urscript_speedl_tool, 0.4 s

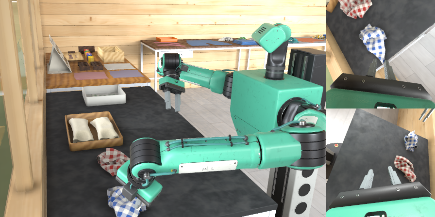R 51 447 1289, 5 81 -59, -73 -37 -57, 44. L -67 531 761, -18 86 47, 78 41 -46, 22. Base. Camera 649, 1 33 94, 100 -2 0

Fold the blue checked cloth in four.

speedl(in_tool([-0.001, -0.011, -0.014, 0.00, 0.08, 0.18]), a=5) # right
rq_move(152) # right
speedl(in_tool([-0.050, 0.031, 0.040, 0.13, 0.04, -0.70]), a=5) # left
rq_move(204) # left
set_base([0.000, 0.000, 0.000])
